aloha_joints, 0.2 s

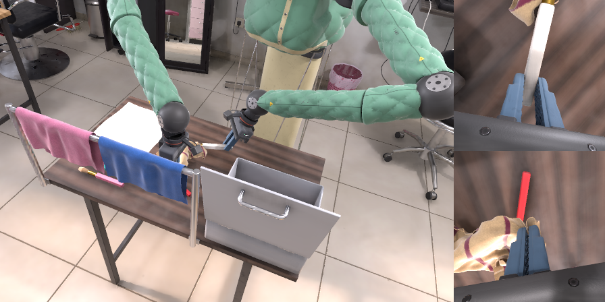R joints 85 15 -111 83 87 -67 -36, 805 76 862, 0 0 -100, 96 28 0, 2. L joints 80 49 -119 127 37 -50 56, 579 123 837, 32 -29 -90, -68 -73 -1, 15. Torso joints 780. Camera 1330 587 1653, -62 -38 -69, -60 80 10
[1.404, 0.850, -2.083, 2.221, 0.641, -0.867, 0.984, 0.13, 1.487, 0.254, -1.939, 1.448, 1.522, -1.172, -0.635, 0.02, 0.780]

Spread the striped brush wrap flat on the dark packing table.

[1.458, 0.851, -2.133, 2.224, 0.730, -0.823, 0.841, 0.07, 1.490, 0.256, -1.940, 1.478, 1.516, -1.174, -0.606, 0.03, 0.781]
